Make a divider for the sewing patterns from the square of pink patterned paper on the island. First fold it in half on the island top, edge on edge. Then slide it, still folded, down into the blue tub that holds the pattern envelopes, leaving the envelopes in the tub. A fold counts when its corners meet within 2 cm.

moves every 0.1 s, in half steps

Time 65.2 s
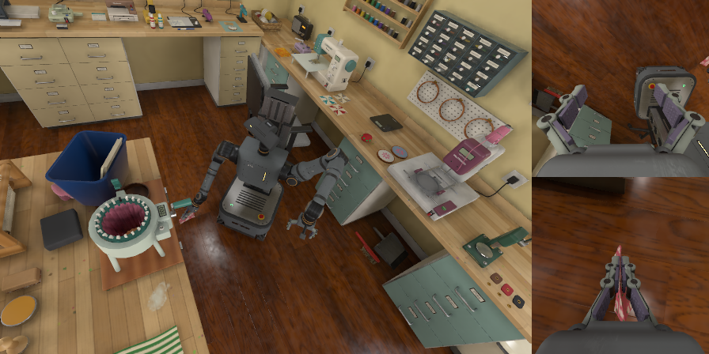C550 R418924473446574460440500580001e473825548 L591768383500600500406500533106e627701455

R500482500
R500464500
R500440500
R498422499
R498406499
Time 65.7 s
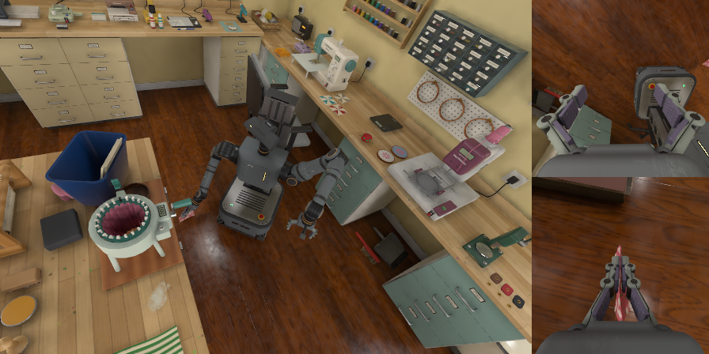C550 R418915473446574460440500580001e470821552 L591768383500600500406500533106e627701455

R500402500
R501426498
R502456499
hold
R500494500
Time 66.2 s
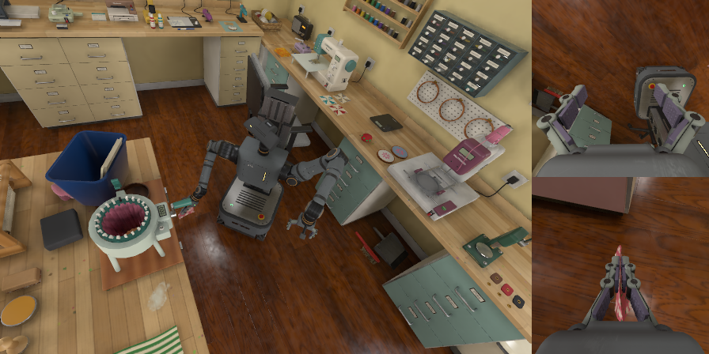C550 R418904473446574460440500580001e463812558 L591768383500600500406500533106e627701455

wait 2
R500498500 L500496500
R500492500e498492499 L500492500e500494500
R500484500e498484499 L499484502e500486500
R500476500e498476499 L501476502e500476500
R500466500e500466500 L501466502e500468500
